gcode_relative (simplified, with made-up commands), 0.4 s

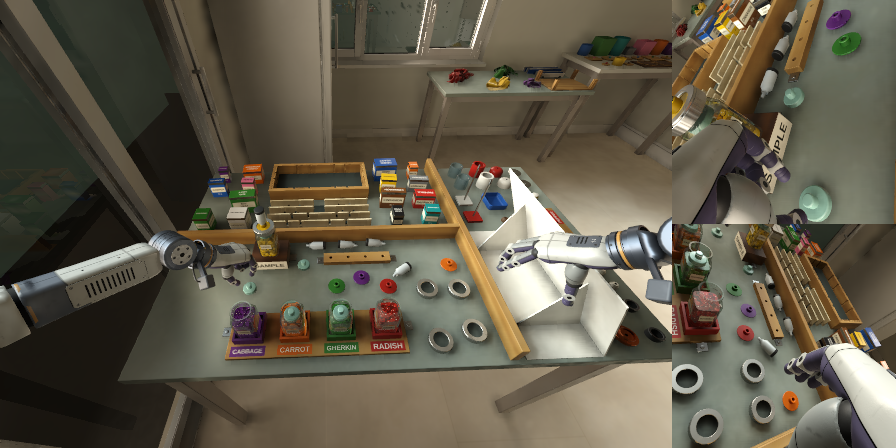R 400 -400 243, 0 0 -100, 71 71 0, 96, tips 15 -12 123, 21 106 124, 4 106 125, -13 107 122, -28 104 102. L 549 234 65, 0 0 -100, -64 77 0, 16, tips 15 -25 124, 15 -69 126, 6 -43 74, -10 -40 66, -21 -39 59. Base. Camera 130 -3 698, 70 -3 -72, -4 -100 0

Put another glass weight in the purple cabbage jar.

T2 G91 G1 X0.5 Y-0.3 Z-31.5 A0.0 B0.0 C0.0 S7.1
T2 M100 (thumb) 0.1 -6.2 -0.2
T2 M100 (index) 1.2 8.0 0.2
